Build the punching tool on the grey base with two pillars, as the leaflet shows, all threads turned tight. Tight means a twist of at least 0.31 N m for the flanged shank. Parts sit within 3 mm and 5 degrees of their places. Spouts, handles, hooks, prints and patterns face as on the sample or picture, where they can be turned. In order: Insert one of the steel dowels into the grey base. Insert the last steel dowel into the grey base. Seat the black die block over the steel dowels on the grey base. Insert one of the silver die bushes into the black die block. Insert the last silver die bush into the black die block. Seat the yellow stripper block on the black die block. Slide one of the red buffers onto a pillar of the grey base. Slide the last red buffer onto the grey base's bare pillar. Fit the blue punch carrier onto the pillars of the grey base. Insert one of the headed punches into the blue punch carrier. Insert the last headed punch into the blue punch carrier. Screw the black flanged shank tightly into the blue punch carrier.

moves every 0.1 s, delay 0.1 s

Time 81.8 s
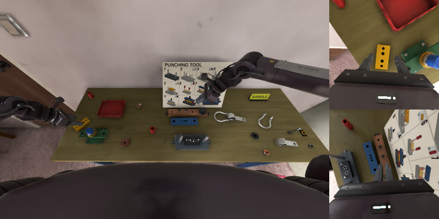C558 R548630346458591509520500598007e619544280 L371654326521594528580500440063e371554241 E500557

hold
hold
hold
hold
hold
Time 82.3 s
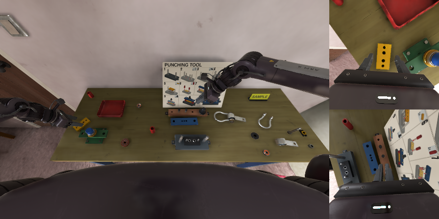C558 R548630346459591509520500598007e619544281 L370656326521594527579500439063e371554242 E500557

hold
L503498499
hold
hold
hold
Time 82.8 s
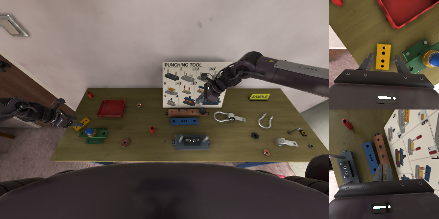C558 R548630346459591509520500598007e619544281 L370655326521594527579500439063e371554242 E500557

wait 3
L500506499
L499513499
L499516499
L500514500
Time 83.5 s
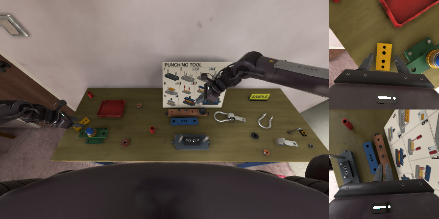C558 R548630346459591509520500598007e619544281 L370659326521594527579500439063e371554243 E500557

L500511499
L501506499
hold
L501499499
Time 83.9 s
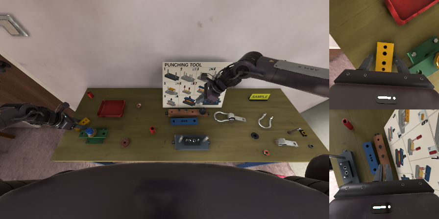C558 R548630346459591509520500598007e619544280 L369664326521594527579500439063e371554246 E500557

L501499499500500500460
L501499499500500500460
L501499499500500500460
hold
L501499499501500500460
L501498499501500500460
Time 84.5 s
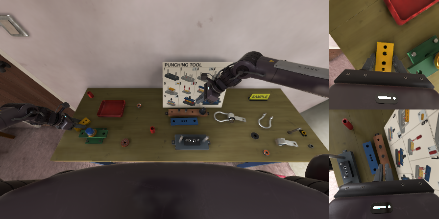C558 R548630346459591509520500598007e619544280 L370664326521594527579500439046e371554247 E500557

L501499499500500500490
L501499499500500500490
L501498499501500500490
hold
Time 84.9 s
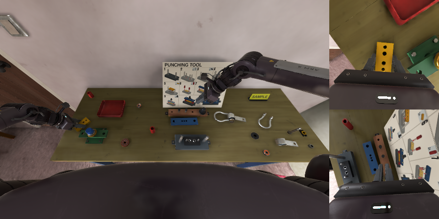C558 R548630346459591509520500598007e619544280 L370664326521594527579500439046e372554246 E500557

hold
hold
hold
L501486499
L502472499500501500500
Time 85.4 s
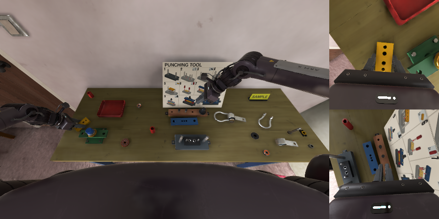C558 R548630346459591509520500598007e619544280 L370664325521594527579500439046e372554246 E500557

L505462499500502500500
L512458497500503500500
L526460495500506500500
L540466493500508500500
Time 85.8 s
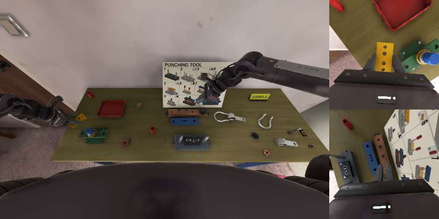C558 R548630346459591509520500598007e619544280 L373648325522594527577500436046e371554239 E500557

L549474492500508500500
L552479491500508500500
L554483490500508499500
L554486490500508499500
